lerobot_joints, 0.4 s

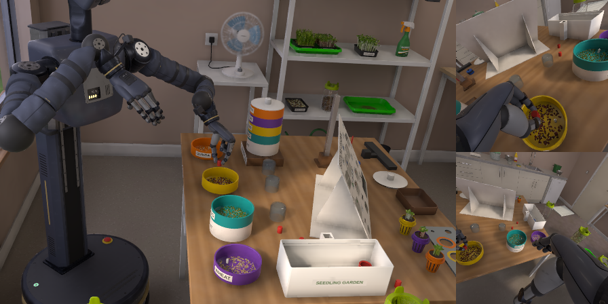R joints 81 44 -45 130 75 -101 82, 441 -112 357, 0 34 -94, 100 0 0, 96, tips 15 -12 123, 21 106 124, 4 106 125, -13 107 122, -28 104 102. L joints 40 55 -50 125 33 -78 84, 510 203 100, 9 -30 -95, -94 -34 2, 4, tips 15 -33 124, 16 -58 125, 7 -45 62, -10 -43 56, -22 -42 51. Torso joints 680. Base. Camera 1332 -1065 885, -48 76 -44, 82 56 8
{"right_j1.pos": 81.4, "right_j2.pos": 44.3, "right_j3.pos": -44.6, "right_j4.pos": 129.7, "right_j5.pos": 74.7, "right_j6.pos": -100.8, "right_j7.pos": 81.5, "right_grip.pos": 100, "right_thumb_x.pos": 15.0, "right_thumb_y.pos": -12.0, "right_thumb_z.pos": 123.1, "right_index_x.pos": 21.1, "right_index_y.pos": 105.7, "right_index_z.pos": 124.2, "right_middle_x.pos": 4.0, "right_middle_y.pos": 106.2, "right_middle_z.pos": 125.3, "right_ring_x.pos": -12.5, "right_ring_y.pos": 106.7, "right_ring_z.pos": 121.6, "right_little_x.pos": -28.1, "right_little_y.pos": 104.4, "right_little_z.pos": 102.2, "left_j1.pos": 39.5, "left_j2.pos": 55.0, "left_j3.pos": -50.1, "left_j4.pos": 124.8, "left_j5.pos": 33.0, "left_j6.pos": -77.5, "left_j7.pos": 84.3, "left_grip.pos": 4, "left_thumb_x.pos": 15.1, "left_thumb_y.pos": -32.9, "left_thumb_z.pos": 124.0, "left_index_x.pos": 16.2, "left_index_y.pos": -58.0, "left_index_z.pos": 125.4, "left_middle_x.pos": 6.7, "left_middle_y.pos": -45.3, "left_middle_z.pos": 62.4, "left_ring_x.pos": -10.2, "left_ring_y.pos": -43.1, "left_ring_z.pos": 55.6, "left_little_x.pos": -22.2, "left_little_y.pos": -42.1, "left_little_z.pos": 51.1, "t1.pos": 679.7, "forward.pos": 0.0, "left.pos": 0.0, "turn_left.pos": 0.0}

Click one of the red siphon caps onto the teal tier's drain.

{"right_j1.pos": 81.2, "right_j2.pos": 44.4, "right_j3.pos": -44.6, "right_j4.pos": 129.8, "right_j5.pos": 74.6, "right_j6.pos": -100.6, "right_j7.pos": 81.5, "right_grip.pos": 100, "right_thumb_x.pos": 14.9, "right_thumb_y.pos": -11.9, "right_thumb_z.pos": 123.1, "right_index_x.pos": 21.1, "right_index_y.pos": 105.6, "right_index_z.pos": 124.3, "right_middle_x.pos": 3.9, "right_middle_y.pos": 106.2, "right_middle_z.pos": 125.3, "right_ring_x.pos": -12.6, "right_ring_y.pos": 106.7, "right_ring_z.pos": 121.6, "right_little_x.pos": -28.2, "right_little_y.pos": 104.3, "right_little_z.pos": 102.2, "left_j1.pos": 50.1, "left_j2.pos": 35.0, "left_j3.pos": -54.8, "left_j4.pos": 109.7, "left_j5.pos": 27.5, "left_j6.pos": -87.7, "left_j7.pos": 85.8, "left_grip.pos": 0, "left_thumb_x.pos": 16.8, "left_thumb_y.pos": -44.1, "left_thumb_z.pos": 121.2, "left_index_x.pos": 17.9, "left_index_y.pos": -46.9, "left_index_z.pos": 121.5, "left_middle_x.pos": 6.7, "left_middle_y.pos": -45.4, "left_middle_z.pos": 62.3, "left_ring_x.pos": -10.3, "left_ring_y.pos": -43.4, "left_ring_z.pos": 55.3, "left_little_x.pos": -21.4, "left_little_y.pos": -41.2, "left_little_z.pos": 51.0, "t1.pos": 680.7, "forward.pos": 0.0, "left.pos": 0.0, "turn_left.pos": 0.0}
